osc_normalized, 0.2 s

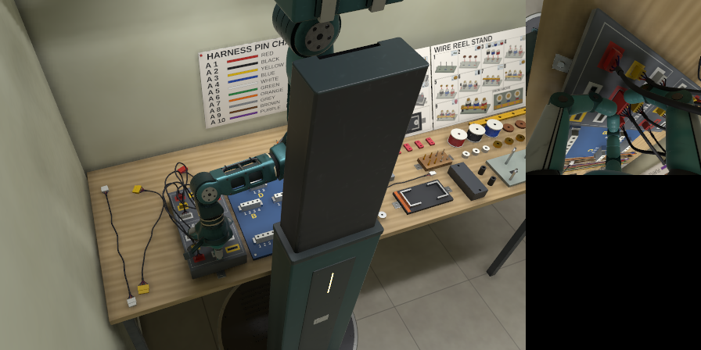R 78 229 837, 31 -3 -95, 95 -2 31, 19, tips 0 -4 130, 21 12 141, -20 12 141. Base. Camera -630 386 1924, 61 -26 -75, -38 -93 2

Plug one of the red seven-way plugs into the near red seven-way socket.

[0.001, 0.002, 0.007, -0.010, -0.110, 0.000, 0.95, 0.000, 0.000, 0.000, 0.000, 0.000, 0.000, 0.000, 0.000, 0.000, 0.000, 0.000, 0.000]
